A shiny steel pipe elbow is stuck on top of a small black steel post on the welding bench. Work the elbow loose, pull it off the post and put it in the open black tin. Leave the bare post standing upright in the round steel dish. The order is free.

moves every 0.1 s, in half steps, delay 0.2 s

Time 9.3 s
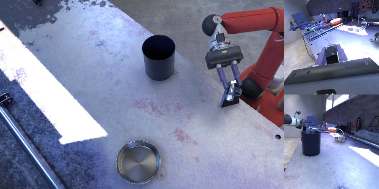C560 R558695367519521404402500480028e627710444

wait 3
R500488500
R496474498
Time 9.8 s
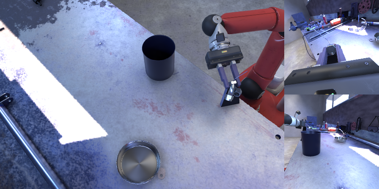C560 R558695367519521404402500480027e627710444

R485460492497506500500
R468454485497514500500
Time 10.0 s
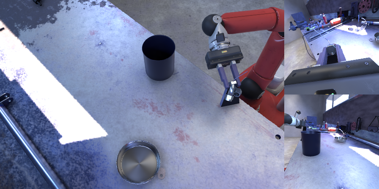C560 R558695366519522404402500480027e627710444

R444462470499524499500
R424476458499532499500
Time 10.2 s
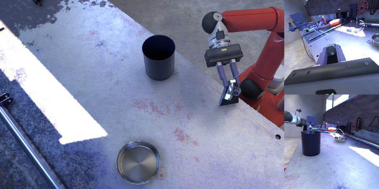C560 R556690365516521404401500483027e625709443

R415484453497536500500
R416484454497536500500
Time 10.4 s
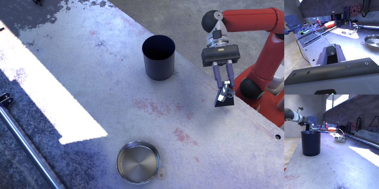C560 R549687361506522403400500494027e623708440

R415482456499536499500
R415482456497538497500
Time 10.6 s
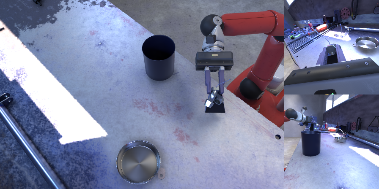C560 R539686355493522403400499507027e620708437

R416482457496538498500
R417482459497536500500
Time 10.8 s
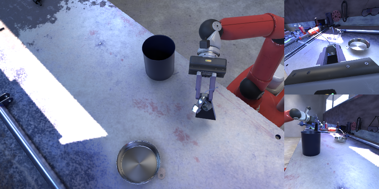C560 R529685350479522405402499521027e617707434

R416482460499536499500
R416482460499536499500
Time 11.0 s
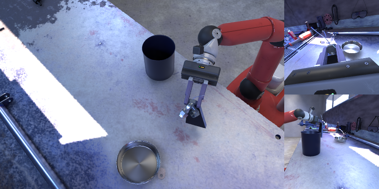C560 R520684344466521408406499534027e614707431

R416484460497536500500
R413486460496534501500
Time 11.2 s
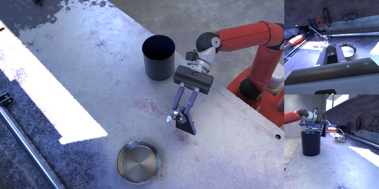C560 R510683339454522414412500547027e609706427

R409490458497532500500
R406492458497530500500
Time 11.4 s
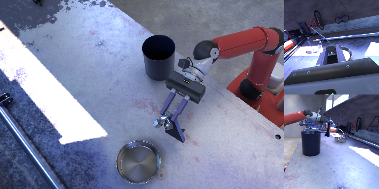C560 R501682334443522421419499558027e604707422

R412494458496526501500
R423494462497520503500
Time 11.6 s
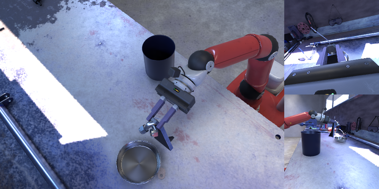C560 R490682329434522428426500567027e596708416

R448494474499512501500
R471494486
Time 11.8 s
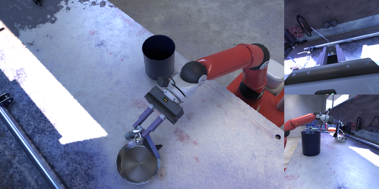C560 R481683323428522434432500574027e588711408

R490492495
hold
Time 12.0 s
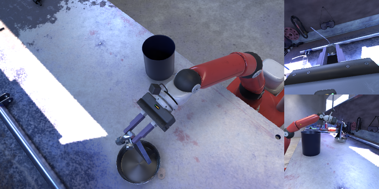C560 R475683320426522437435499576027e581714402

hold
hold
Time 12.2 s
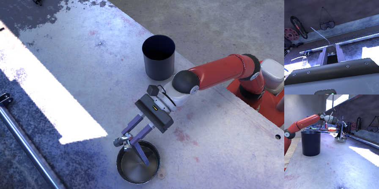C560 R474683320426522437435500576027e579715400

hold
R501492504496502501500
R503490506
hold
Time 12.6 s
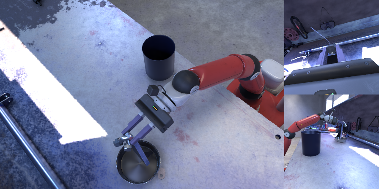C560 R474683320426522437435499576027e579715400

hold
hold
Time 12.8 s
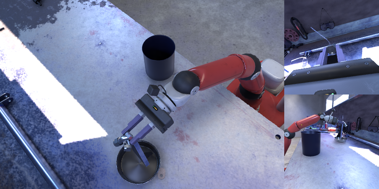C560 R475683320425521437436500576027e580715400

R492504497
R484514491
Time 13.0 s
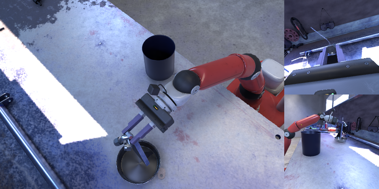C560 R475682320425521437436500577027e580715401

R478522487
R482522489
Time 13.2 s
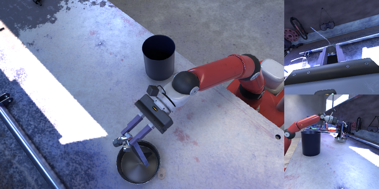C560 R473684319425521437436500577027e579715400

R492524494
R500522500
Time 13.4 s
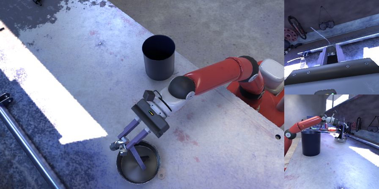C560 R471687317425521437436500577027e578716399

R504516504
R503512503
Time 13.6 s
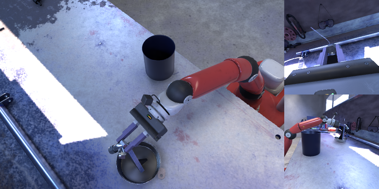C560 R470691316425520437436500577027e578716399

R501508501
hold
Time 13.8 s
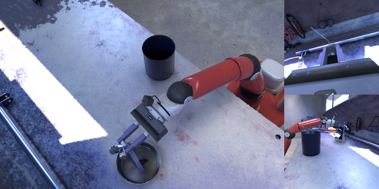C560 R470692317425519437436500577027e579715400

hold
R499508499510498505500
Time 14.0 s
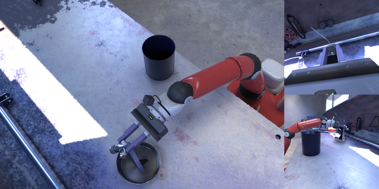C560 R470692317425519437436501577027e580715401

R500506497516498509500
R499504499522500513500
R499504501525500516500
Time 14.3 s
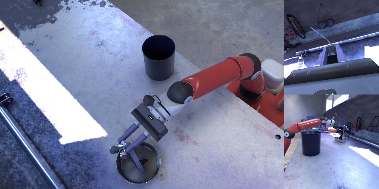C560 R470692317425519437435499576027e580715400

R497504503524500518500
R497504503524502518500
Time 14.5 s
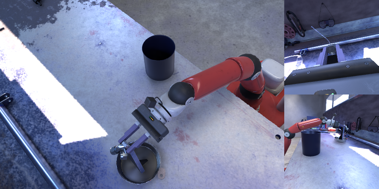C560 R471691316424520438435493576027e580716400

R496506504519502512500
hold
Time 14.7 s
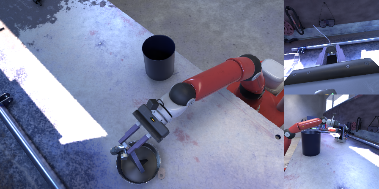C560 R471691316424520438436484575029e580716399

hold
R496494504499502499500
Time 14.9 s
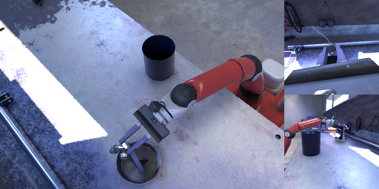C560 R471691316423519440437477574027e580716399

R494480505492500497500
R497462505485500495500
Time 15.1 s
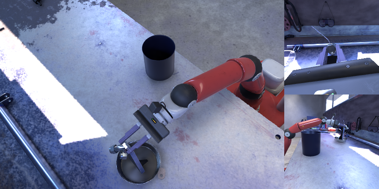C560 R471691316422519440437476574027e580716399

R499454511483500493500
R504466531486504491500
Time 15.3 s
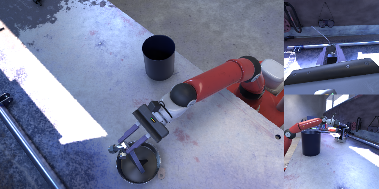C560 R470689316422519440437479575027e579716398

R511478557492510488500
R522488585498514486500
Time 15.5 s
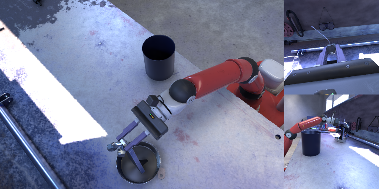C560 R470684317423517439436485576027e577717398

R527498602501518483500
R526502611504520483500
